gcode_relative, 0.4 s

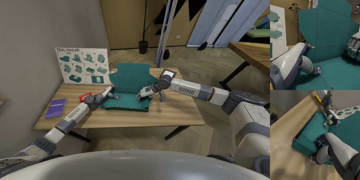R 480 -77 821, 4 -6 -100, 7 100 -6, 51, tips 16 18 124, 22 84 125, 4 83 124, -12 80 121, -27 79 109. L 560 130 808, 18 -81 -56, -87 14 -48, 46, tips 16 -16 123, 21 -78 125, 4 -77 125, -13 -78 121, -28 -80 109. Base. Head 0 52. Camera 120 1 1400, 62 0 -79, 0 -100 0

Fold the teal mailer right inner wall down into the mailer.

T1 G91 G1 X1.1 Y-4.6 Z-3.6 A-3.5 B-1.4 C0.5 S36.2
T2 G91 G1 X0.0 Y0.0 Z0.0 A0.0 B0.0 C0.0 S56.8
T2 M100 (thumb) -0.1 -3.2 0.3
T2 M100 (index) 1.1 -0.2 1.0
